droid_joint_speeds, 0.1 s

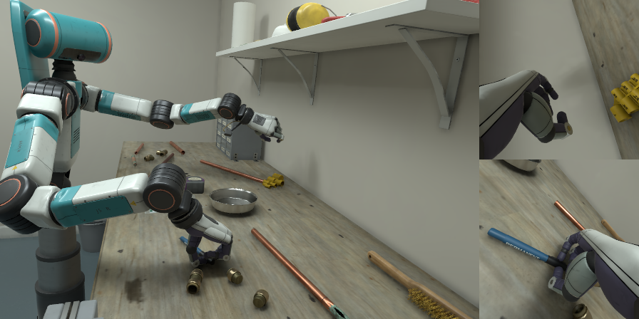R joints -2 55 31 85 72 -76 -34, 425 -590 -6, 0 -1 -100, 98 21 0, 0, tips 17 34 103, 22 59 103, 6 36 86, -8 31 77, -18 32 69. L joints 81 -2 -63 56 20 -57 -13, 770 -87 176, 68 40 -62, -55 83 -7, 11, tips 17 -26 104, 17 -69 105, 6 -36 87, -9 -31 78, -19 -32 70. Torso joints 401. Camera 275 -1225 389, 29 93 -23, 96 -29 7

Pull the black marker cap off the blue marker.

[0.01, -0.01, -0.02, -0.03, -0.01, 0.02, -0.01, 1.00, 0.008, 0.024, -0.023, 0.007, -0.022, -0.026, 0.005, -0.010, -0.018, 0.001, -0.003, -0.016, 0.007, -0.001, -0.009, 0.00, 0.00, 0.00, -0.02, 0.01, 0.02, -0.02, 0.88, 0.000, 0.000, 0.000, 0.000, 0.000, 0.000, 0.000, 0.000, 0.000, 0.000, 0.000, 0.000, 0.000, 0.000, 0.000, 0.000]
